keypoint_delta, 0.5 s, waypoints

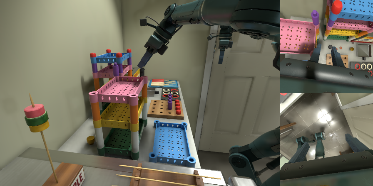R 497 146 912, 0 100 0, 48 0 88, 110. L 9 106 605, -55 82 18, 32 0 95, 31. Base. Camera 379, -1 36 93, 100 2 0

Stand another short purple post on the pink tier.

R500500500 L632645564501501500501501500 B500500500
